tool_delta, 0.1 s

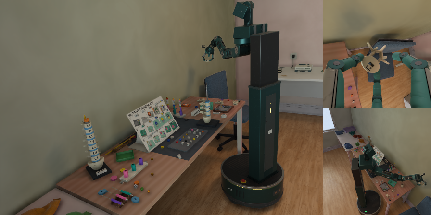R 449 441 2620, -7 83 55, 96 -8 25, 61, tips 0 -45 153, 43 25 153, -18 10 154. Base. Camera 841, -4 33 94, 99 12 0

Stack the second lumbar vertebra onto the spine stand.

R499500498500500500485t500513498i500500499m513493493 B460498560
